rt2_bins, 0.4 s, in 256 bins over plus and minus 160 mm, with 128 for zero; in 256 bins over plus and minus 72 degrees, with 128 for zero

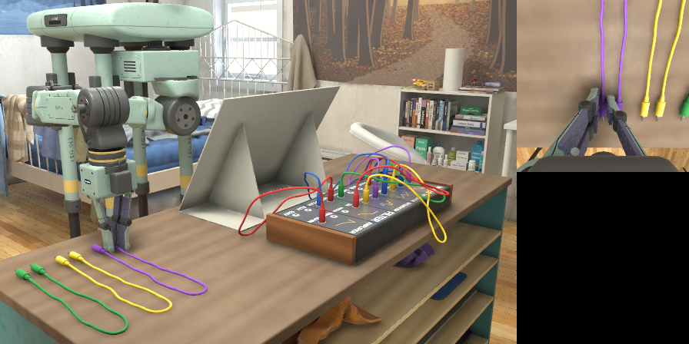R 561 -436 19, 0 0 -100, -1 -100 0, 11. Base. Camera 1338 -927 368, -64 73 -24, 76 65 0

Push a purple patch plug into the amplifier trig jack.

0 128 128 133 128 128 128 235 128 128 128
